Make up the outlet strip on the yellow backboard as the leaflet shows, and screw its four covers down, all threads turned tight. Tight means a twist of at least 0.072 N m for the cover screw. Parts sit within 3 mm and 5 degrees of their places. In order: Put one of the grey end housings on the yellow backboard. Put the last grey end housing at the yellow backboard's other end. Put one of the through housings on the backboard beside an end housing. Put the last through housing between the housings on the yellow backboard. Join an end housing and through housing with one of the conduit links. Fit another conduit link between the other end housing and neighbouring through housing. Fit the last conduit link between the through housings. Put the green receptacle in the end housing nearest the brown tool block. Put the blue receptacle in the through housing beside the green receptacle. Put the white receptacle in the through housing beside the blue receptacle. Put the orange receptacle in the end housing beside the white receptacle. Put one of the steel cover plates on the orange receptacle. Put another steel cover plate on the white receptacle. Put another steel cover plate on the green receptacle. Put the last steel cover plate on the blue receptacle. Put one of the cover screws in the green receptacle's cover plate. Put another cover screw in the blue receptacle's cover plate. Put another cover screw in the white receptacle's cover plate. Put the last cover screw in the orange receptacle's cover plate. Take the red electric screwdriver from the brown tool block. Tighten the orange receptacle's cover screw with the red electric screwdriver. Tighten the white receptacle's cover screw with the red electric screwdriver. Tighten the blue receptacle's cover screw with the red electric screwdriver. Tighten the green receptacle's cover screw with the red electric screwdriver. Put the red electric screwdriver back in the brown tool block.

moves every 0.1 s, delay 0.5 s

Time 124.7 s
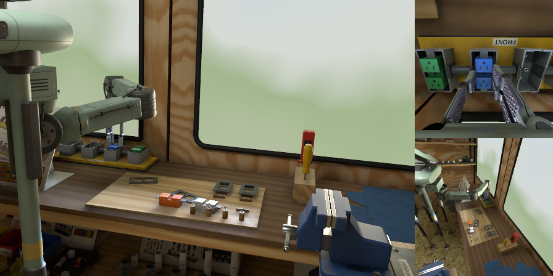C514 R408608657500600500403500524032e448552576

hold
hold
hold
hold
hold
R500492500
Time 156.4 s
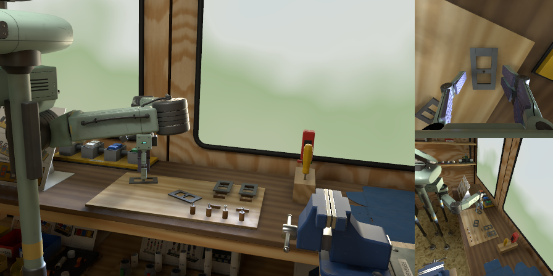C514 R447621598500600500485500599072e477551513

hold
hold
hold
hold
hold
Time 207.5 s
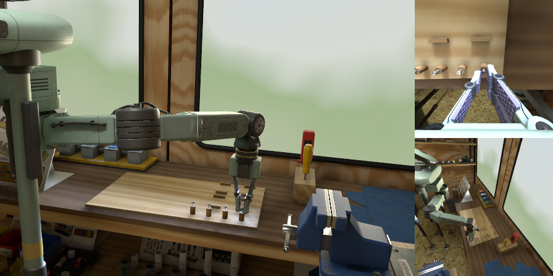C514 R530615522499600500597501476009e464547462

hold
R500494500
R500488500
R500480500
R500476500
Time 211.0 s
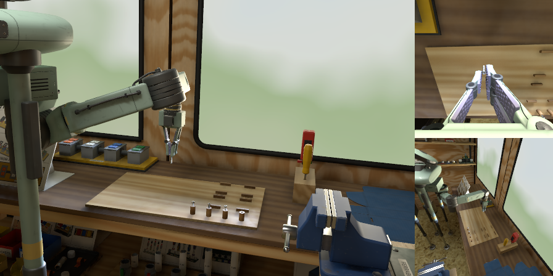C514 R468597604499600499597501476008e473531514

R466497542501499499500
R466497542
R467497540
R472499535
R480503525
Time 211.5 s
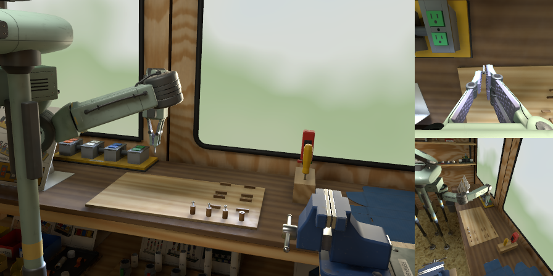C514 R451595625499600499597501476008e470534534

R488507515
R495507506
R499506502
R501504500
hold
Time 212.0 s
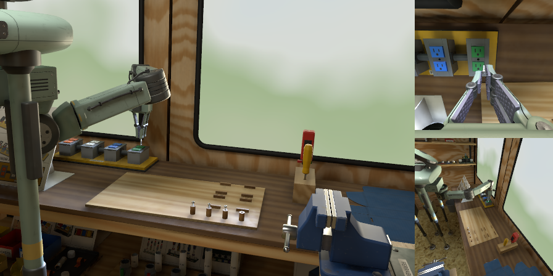C514 R434595647500600499597500477008e457536560

hold
hold
hold
hold
hold
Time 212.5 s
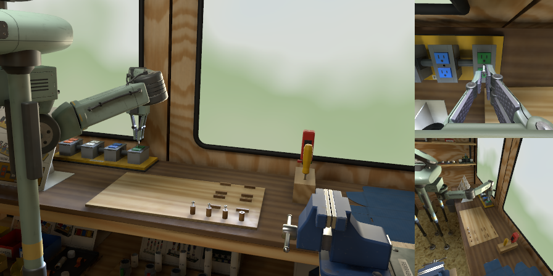C514 R433597649500600500597500477008e457537562

hold
hold
R500503499
R500505499
R500506499
R500505500
R500505500
R500504500
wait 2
R500500500
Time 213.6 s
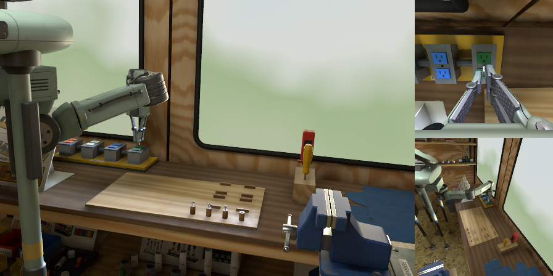C514 R433600649500600500597500477008e457538561

hold
R500501500
R500504500
R500508500
R500511500
R500511500
R500508500
R500505500
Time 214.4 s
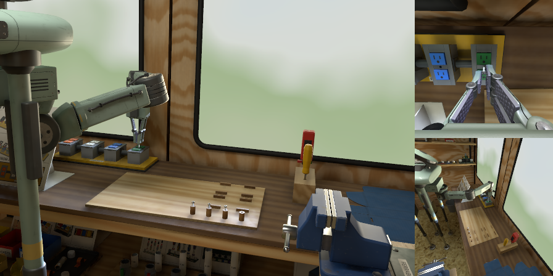C514 R433601649500600500597500477008e457539561

hold
hold
R500500500
hold
R500500500500500500512
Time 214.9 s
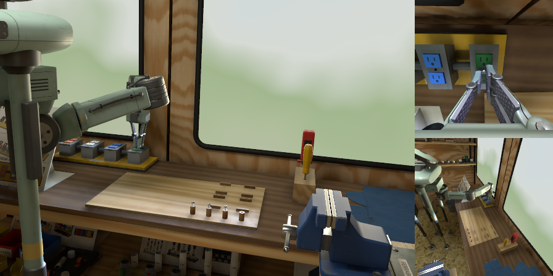C514 R433606649500600500597500477008e458541562

hold
hold
hold
hold
hold
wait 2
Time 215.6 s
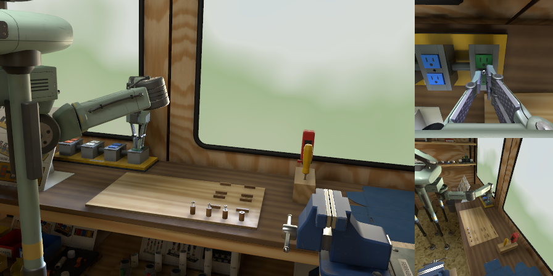C514 R433606649500600500597500477014e458541562

R500493500
R501486498500500500503
R506486492
R512491484
R520496473
R527499463
R531501459
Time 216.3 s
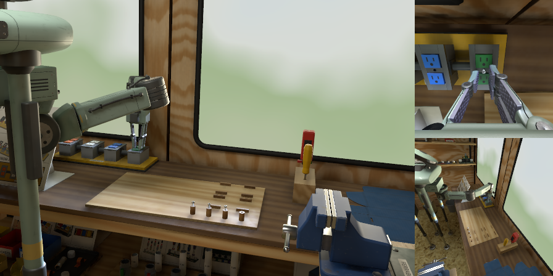C514 R433604649500600500597500477020e458539561

R531501458
R530501458
R532501456
R532501456
R532501457
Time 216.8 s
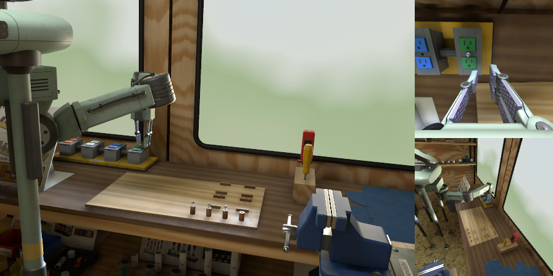C514 R443601634500600501597500477023e467536544

R531500458
R531501457
R531501458
R532501458
R531500458
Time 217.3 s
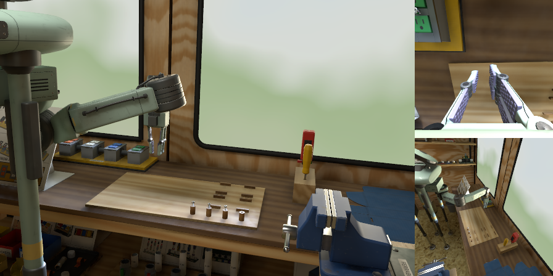C514 R459602611500600501597500477023e474535518

R531501457
R531501458
R531501458
R531501458
R531501457
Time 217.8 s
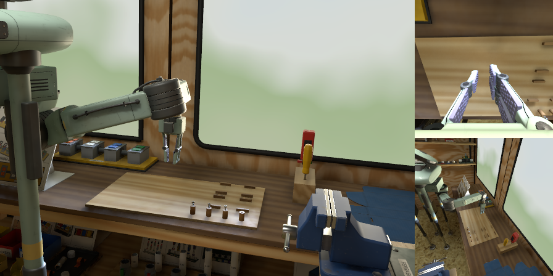C514 R476602587500600501597500477023e473536494

R532501457e490507470
R531501458e489507471
R531501457e489506474
R531500457
R531500458
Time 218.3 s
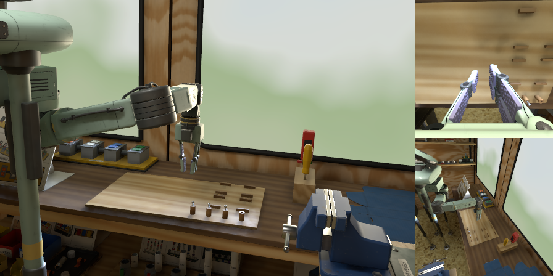C514 R492602563500600501597500477023e468538474

R530501459
R525503466
R520506473
R511509485
R504512494
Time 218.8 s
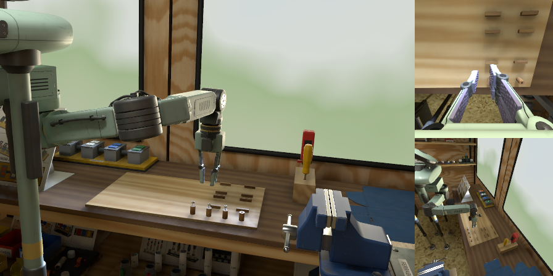C514 R508603539500600500597500477023e462542460

R501509500
R500505501
hold
R499501500
hold
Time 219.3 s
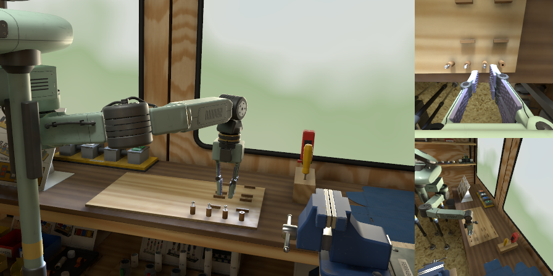C514 R518606525500600500597500477023e459545456

hold
hold
hold
hold
hold
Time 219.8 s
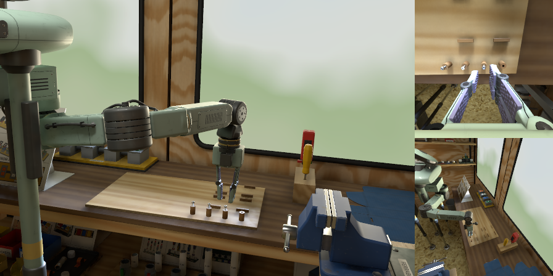C514 R518608525500600500597500477023e459545456

hold
hold
R500508500500501500500
R501516499
R501517500
R500513500
R499508500
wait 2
R500500500500500500477
hold
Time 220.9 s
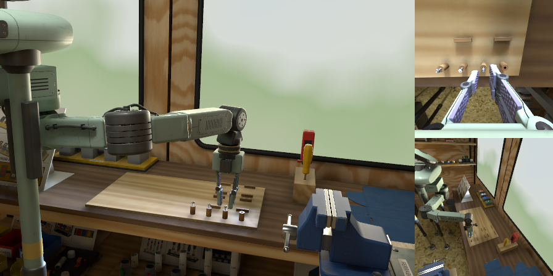C514 R518614525500600500597500476023e460548456

hold
hold
hold
hold
hold
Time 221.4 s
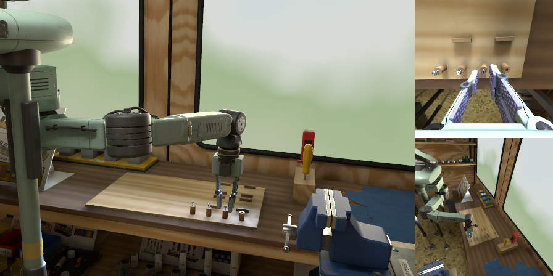C514 R518615525500600500597500476019e460549456

hold
hold
hold
R500494500
R500487500
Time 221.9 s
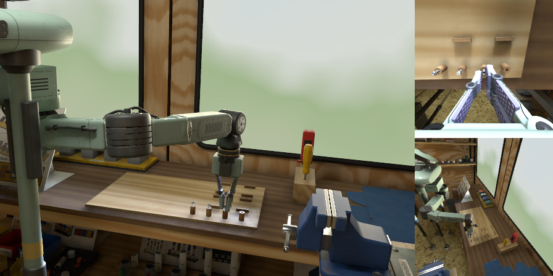C514 R518615525500600500597500476008e460549456

R500480500
R500477500
R500479500
R500487500
R501494500
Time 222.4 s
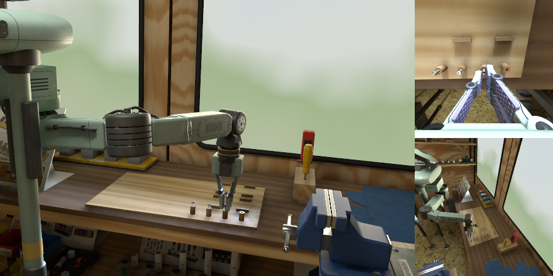C514 R518614525500600500597500476008e460548456

hold
R500500500
hold
R499500501
R494499506
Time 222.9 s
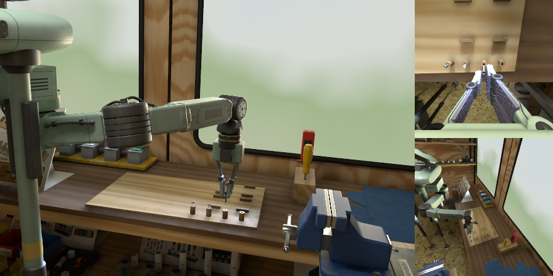C514 R518604524500600500597500476008e459543456

R487499514
R478498525
R470498535
R465497539
R463497540
R463497540
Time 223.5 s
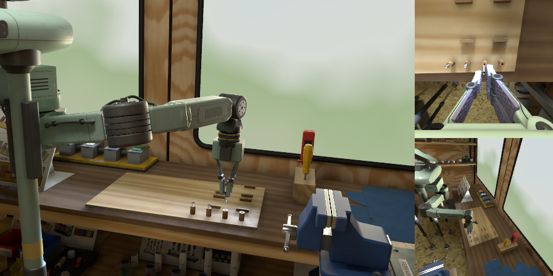C514 R517604526500600500597500476008e459543456

R464497540
R464497540
R464497541
R464497540
R464497541
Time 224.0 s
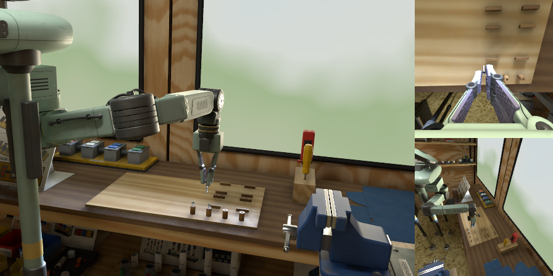C514 R500602546500600500597499476008e464539465

R464497540
R464497540
R464497540
R464497540
R464497540
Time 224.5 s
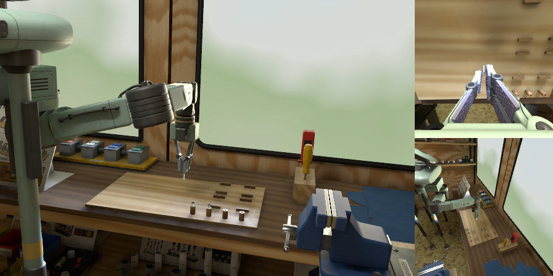C514 R483601567500600500597500476008e469536478

R464497540
R464496541
R464497540
R464497540e492501547
R463497541
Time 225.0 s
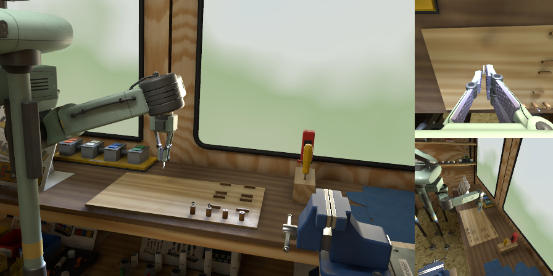C514 R461599591500600500597500476008e473532505

R464497540
R463497540
R464497540
R464497541
R464497541
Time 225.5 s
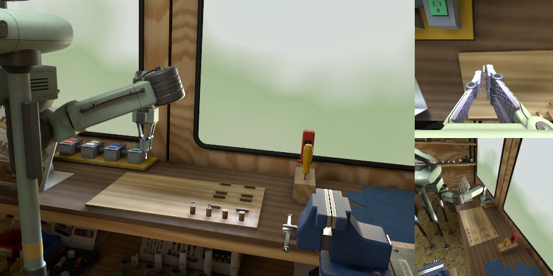C514 R442597614500600499597500476008e470531531

R464497540
R466497538
R470498533
R478503525
R488508515
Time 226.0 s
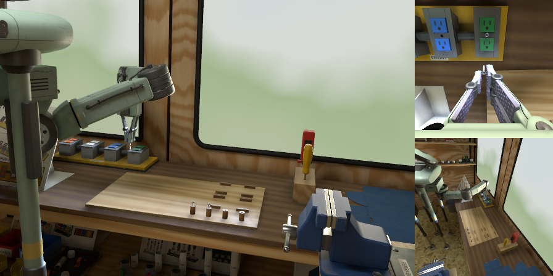C514 R423595637500600499597500476008e458531557

R496508506
R499505501
R500503500
R500502500
hold
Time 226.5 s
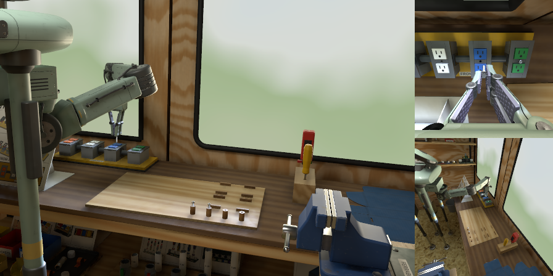C514 R408596654500600500597500476008e445534573

hold
hold
hold
hold
hold
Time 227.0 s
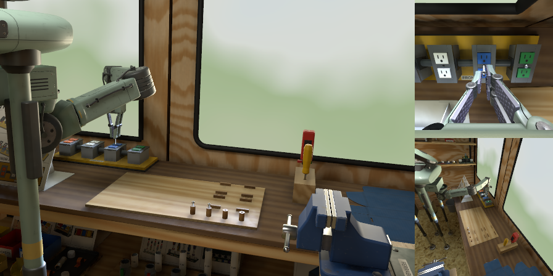C514 R407598655500600500597500476008e446535573

hold
hold
R501501499
R501503499
R500504499
R500504500
R500504500
R500505500
R500504500
R500503500
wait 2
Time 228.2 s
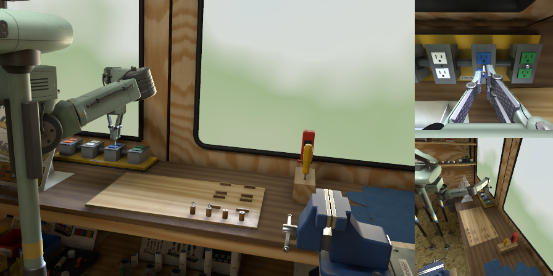C514 R408599655500600500597500476008e446536573

hold
R500504500
R500508500
R500511500
R500511500
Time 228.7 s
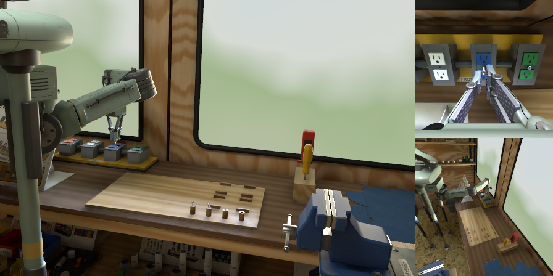C514 R408601655500600500597500476008e446536573

R500508500
R500505500
R500502500
hold
hold
R500501499500500500512
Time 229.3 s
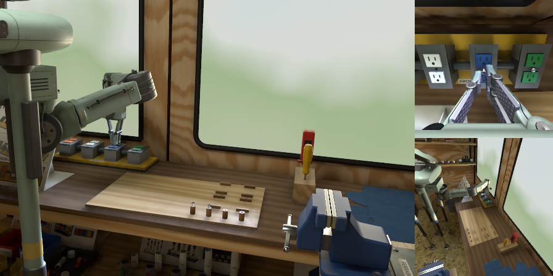C514 R408606655500600500597500476008e447539573

hold
hold
hold
hold
hold
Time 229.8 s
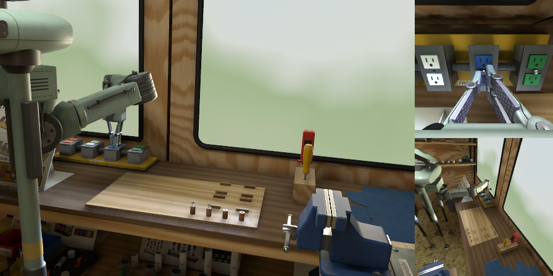C514 R408606655500600500597500476008e447539573

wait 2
R501494500
R502487499500499500503
R506486493
R512491485500500500500
R522496474
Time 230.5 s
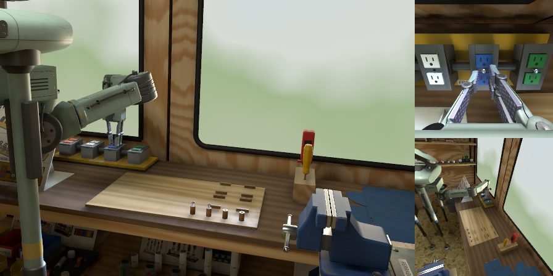C514 R407606655500600501597500476020e447539573

R529498465
R533500460
R533501459
R534501459
R533500460
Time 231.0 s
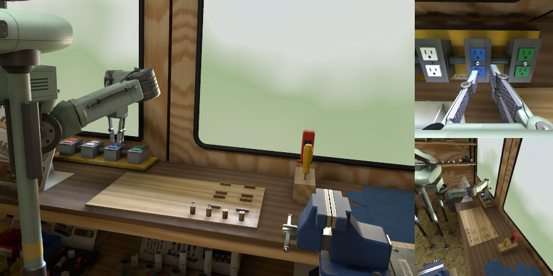C514 R413601648500600501597500476023e452535566

R534501458
R533501459
R534501459
R534501460
R534501459
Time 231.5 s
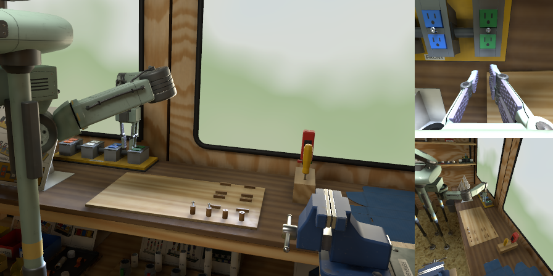C514 R430601625500600501597500476023e466532542

R533501459
R533501459e503505453
R533500460e501507454
R534501460e497503455
R534501460e495504457
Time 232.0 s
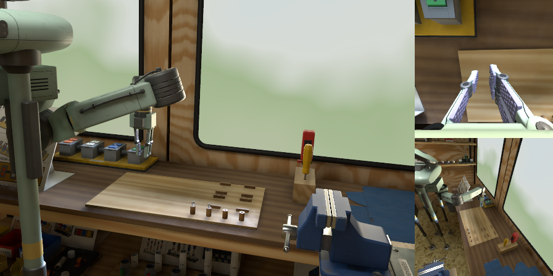C514 R446602605500600501597500476023e472531521

R534501458
R533500459
R534501459
R534501459
R533501460
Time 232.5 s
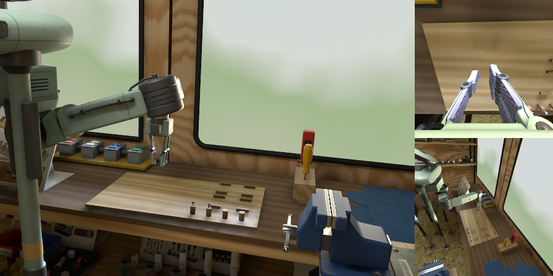C514 R465602580500600501597500476023e472534489

R533500460
R533501460
R533501460
R533501459
R532501461
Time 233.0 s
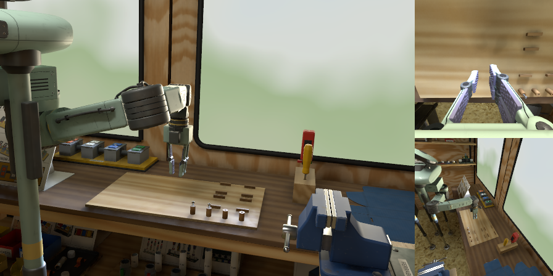C514 R483603557500600501597501476023e465537468

R527503467
R521505475
R512509486
R504511495
R500509500
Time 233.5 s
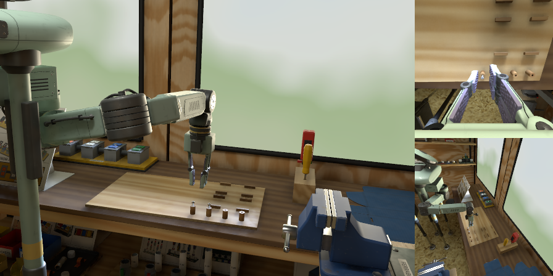C514 R500603535500600501597501477023e457540455

R500504501
R500502500
hold
R500501500
hold
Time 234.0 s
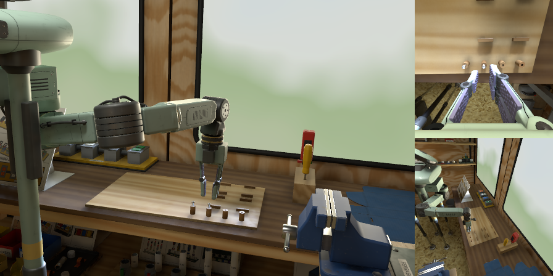C514 R506607527500600500597500476023e456543452

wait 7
R500507500499500500500
R500514500
R500516500
R500514500
R499508500
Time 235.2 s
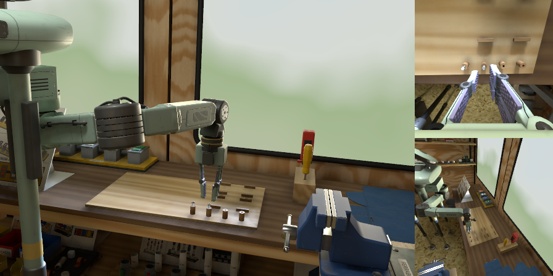C514 R506608527500600500597500476023e456543452

R499503500
hold
R500500500500500500477
hold
hold
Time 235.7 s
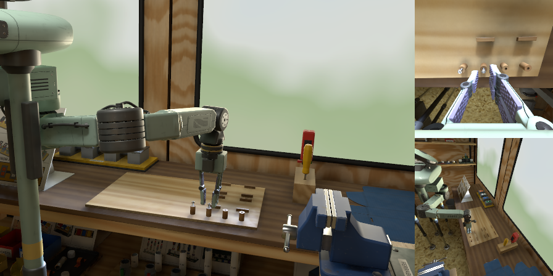C514 R506615527500600499597500476023e457546452

hold
hold
hold
hold
hold
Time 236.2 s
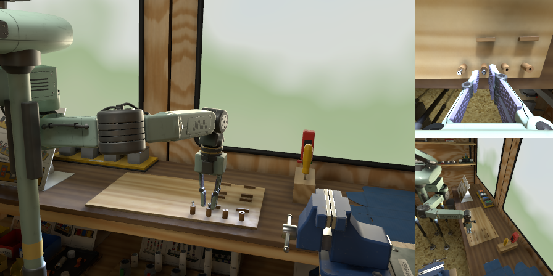C514 R506615527500600499597500476013e457546452

hold
hold
R500494500
R500487500
R500480500
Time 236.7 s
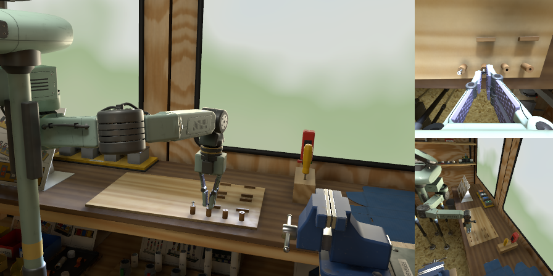C514 R506615527500600499597500476008e457546452

R500476500
R500480499
R501488500
R500495500
R500498500
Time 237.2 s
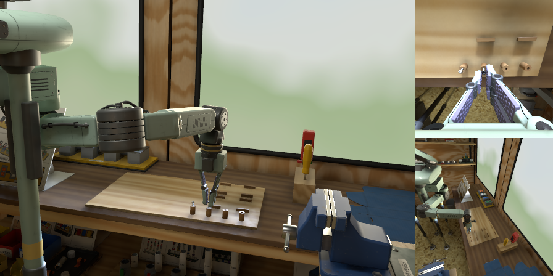C514 R506611527500600500597500476008e456544452

hold
hold
R494499506
R487498514
R477496524
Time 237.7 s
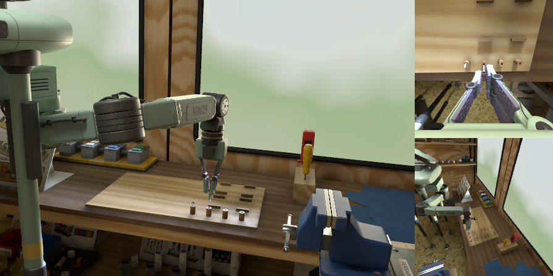C514 R506604527500600500597500477008e456541452

R468495532
R463495538
R463495538
R462494539
R462494538
